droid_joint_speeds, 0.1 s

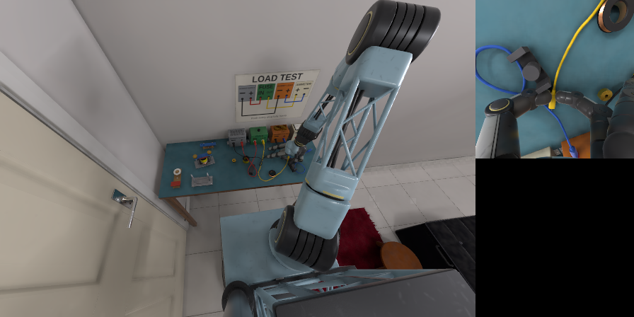R joints 31 41 5 126 15 14 -107, 530 -200 805, 6 11 -99, 42 90 12, 4, tips 0 -17 158, 30 124 158, 0 11 160, -30 126 156. Torso joints 520. Camera 12 195 1664, 55 -8 -83, -15 -99 0

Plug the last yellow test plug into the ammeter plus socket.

[-0.01, -0.09, -0.01, 0.02, -0.01, 0.07, 0.02, 1.00, 0.000, 0.000, 0.000, 0.000, 0.000, 0.000, 0.000, 0.000, 0.000, 0.000, 0.000, 0.000, 0.002]
